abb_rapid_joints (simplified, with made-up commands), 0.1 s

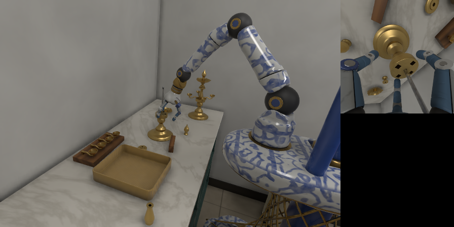R joints 29 37 13 106 3 21 -32, 571 -137 135, 32 4 -95, 93 16 32, 93, tips 0 -54 147, 47 28 146, -47 27 146. Torso joints 576. Base. Camera 223 780 555, 30 -87 -39, -93 -36 7
MoveAbsJ [28.8,36.9,12.5,106.1,3.1,20.8,-32.0], v10, fine, tool0;
g_MoveTo 92.7;
Set_thumb [0.0,-54.0,146.7];
Set_index [47.3,27.5,146.5];
Set_middle [-47.1,27.3,146.4];
Set_torso [576.0];
Set_base [0.0,0.0,0.0];

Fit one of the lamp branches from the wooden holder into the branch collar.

MoveAbsJ [29.2,35.7,12.8,106.8,3.2,21.4,-32.2], v50, fine, tool0;
g_MoveTo 92.5;
Set_thumb [0.0,-53.6,146.2];
Set_index [46.9,27.4,146.5];
Set_middle [-46.3,27.2,146.5];
Set_base [-0.1,0.0,0.0];
